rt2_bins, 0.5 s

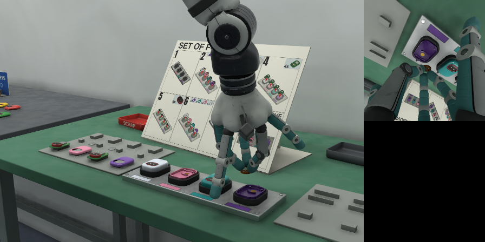R 345 -545 871, 25 -7 -97, 57 82 9, 5, tips 0 -11 147, 102 -34 138, 7 11 147, -5 6 146, -102 -34 138. Base. Camera -388 -700 1138, 90 35 -24, 36 -93 -1

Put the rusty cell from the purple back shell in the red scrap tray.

0 164 212 132 133 129 114 255 128 128 128 128 128 128 128 128 128 128 128 128 128 128 128 128 128 128
